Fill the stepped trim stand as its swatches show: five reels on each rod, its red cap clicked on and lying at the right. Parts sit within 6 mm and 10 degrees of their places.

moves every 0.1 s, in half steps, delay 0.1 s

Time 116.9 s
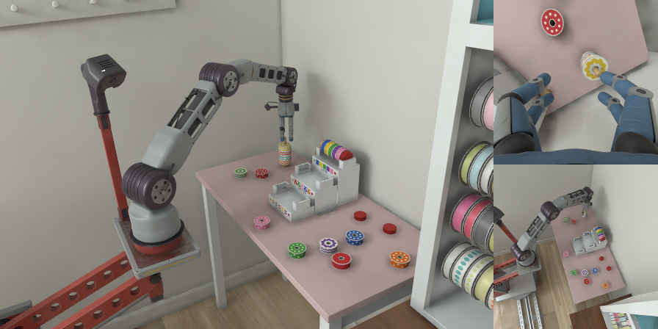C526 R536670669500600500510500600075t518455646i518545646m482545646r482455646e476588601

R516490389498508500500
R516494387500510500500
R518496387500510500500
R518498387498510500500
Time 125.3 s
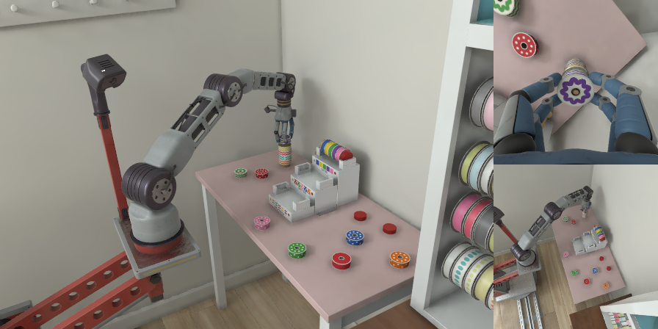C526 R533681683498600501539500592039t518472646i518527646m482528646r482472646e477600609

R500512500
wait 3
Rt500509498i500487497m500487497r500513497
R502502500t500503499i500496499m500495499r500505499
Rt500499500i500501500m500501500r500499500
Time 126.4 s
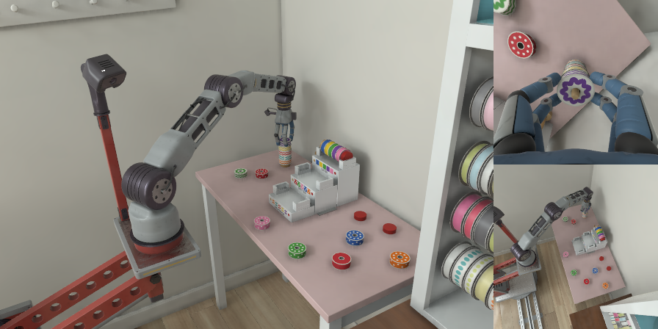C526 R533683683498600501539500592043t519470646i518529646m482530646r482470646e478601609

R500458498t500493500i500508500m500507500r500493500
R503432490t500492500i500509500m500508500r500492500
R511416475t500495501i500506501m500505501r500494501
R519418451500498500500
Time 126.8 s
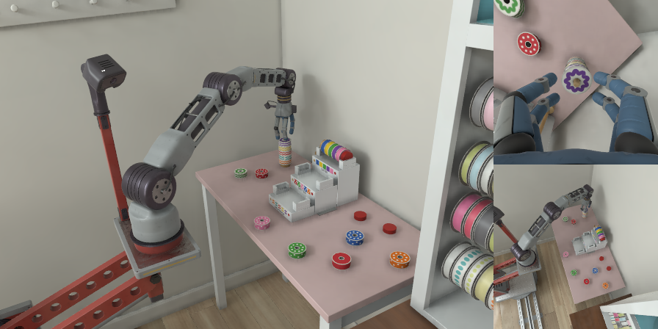C526 R534673682498600501539500592057t519463646i518536646m482536646r482463646e477598608

R528432428
R535446410498498500500
R537460402498496500500
R539468400t500499500
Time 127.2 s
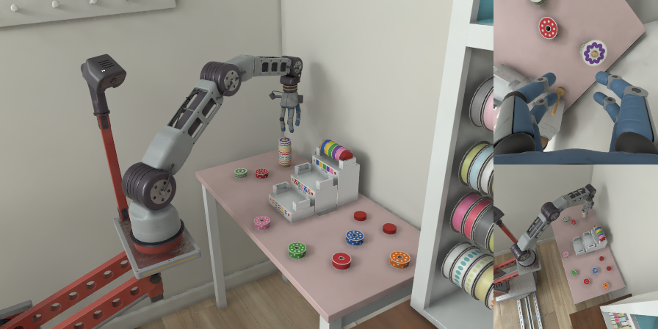C526 R540659666498600501538500593059t519463647i518538647m482538647r482461647e477587598

R541472400500496500500
R541476398
R541478398498496500500
R543480398
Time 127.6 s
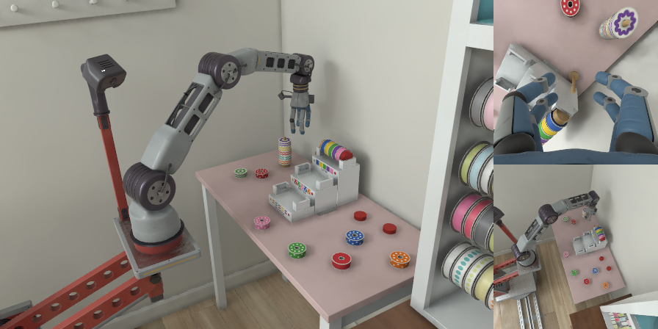C526 R549653642498600501535500594060t519462647i518538647m482538647r482461647e478576583

R545484397500496500500
R545486397500496500500
R545490397498496500500
R545494399498496500500
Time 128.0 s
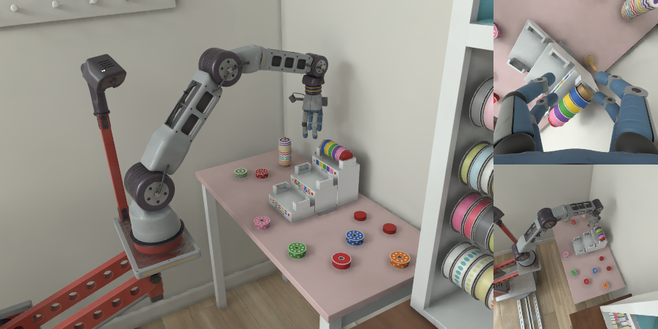C526 R558650624498600501533500595060t519462647i518538647m482538647r482461647e479572574

R547498399
R549502399500496498500
R551508399
R553516401498496500500
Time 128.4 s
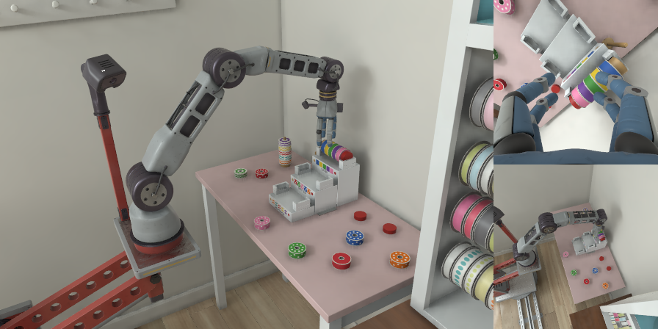C526 R569650600499600501530500595060t519462647i518538647m482538647r482461647e484571562

R555526407498496500500
R555538413
R556550421500496498500
R555568435
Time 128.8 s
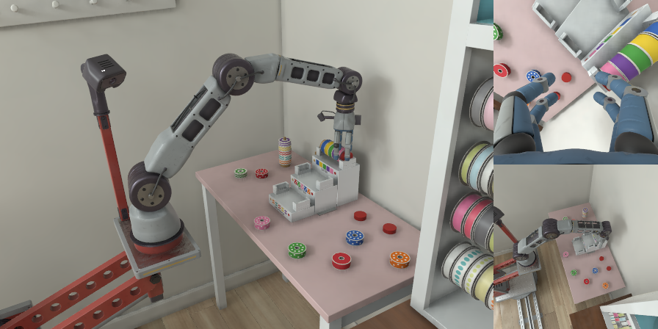C526 R581658581498600501527500596060t519462647i518538647m482538647r482461647e492576556

R551580447500496500500
R540596462
R530604470498498498500
R519608481498496498500
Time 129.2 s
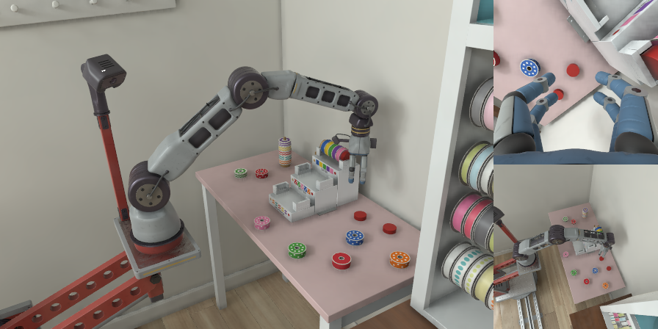C526 R589674573498600501525500597060t519462647i518538647m482538647r482461647e500583553

R513608487
R508606492
R506596496500498498500
R502570498
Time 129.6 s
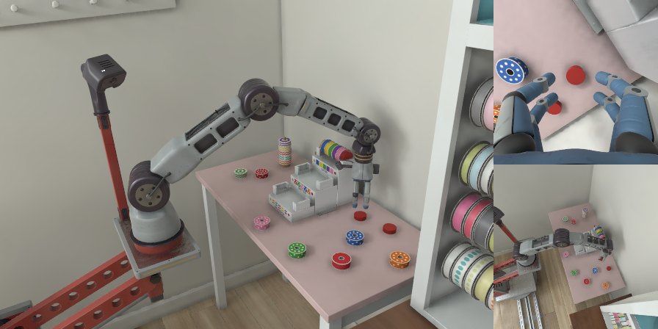C526 R591697570499600500524501597060t519462647i518538647m482538647r482461647e507593553

R500544500
R500520500
hold
hold
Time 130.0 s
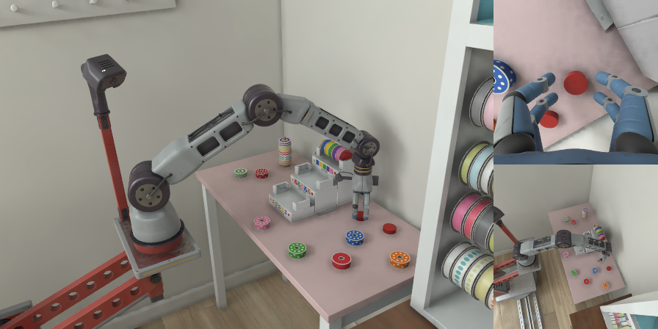C526 R591705570499600500523500597060t519462647i518538647m482538647r482461647e510597553

R500500500
R500502500t500502500i500498500m500498500r500502500
R500512500t500505500i500495500m500495500r500505500
R500524500t500509500i500491500m500491500r500509500
R500526500t500511500i500489500m500489500r500511500
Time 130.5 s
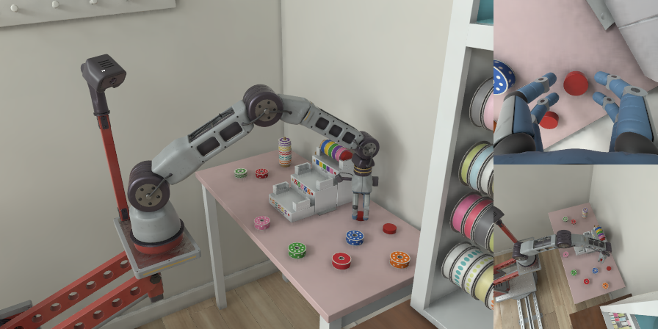C526 R591707570499600500523500597052t519466647i518534647m482534647r482465647e510598553

R500518500t500511500i500488500m500488500r500512500
Rt500511500i500488500m500488500r500512500
Rt500505500i500489500m500494500r500511500
Rt500506500i500494500m500494500r500506500
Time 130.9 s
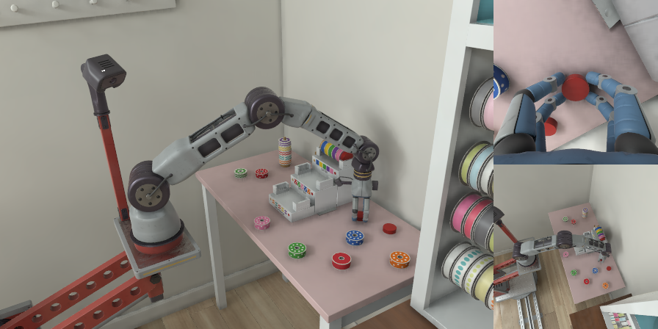C526 R591710570499600500523500597028t519478647i518522647m482522647r482477647e511600554

R500496500t500506498i500492497m500491497r500508497
R500482500t500517494i500477490m500475490r500523490
R500460502t500525488i500465481m500463481r500536481
R498428502
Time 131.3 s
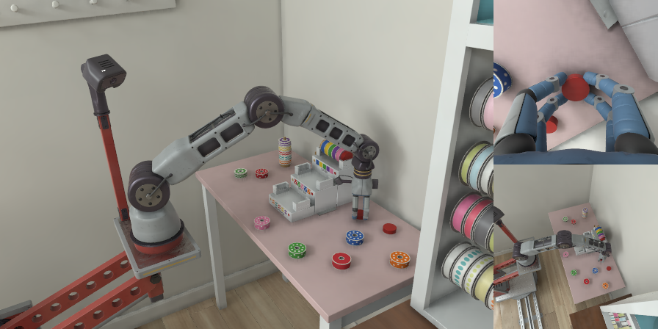C526 R591707570499600500523500597022t519481646i518519646m482519646r482480646e511599553

R496404504500498502500i500468483m500467483r500534483
R494390508t498522490i500468484m500468483r500533483
R493394514500496500500
R487394519
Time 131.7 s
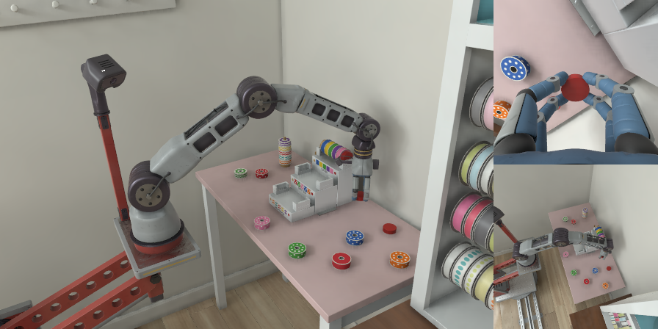C526 R591687571499600500522500598020t520482646i518518646m482518646r482481646e506591553

R481396525500496500500
R474402537
R467412550500498502500
R459422560500496502500
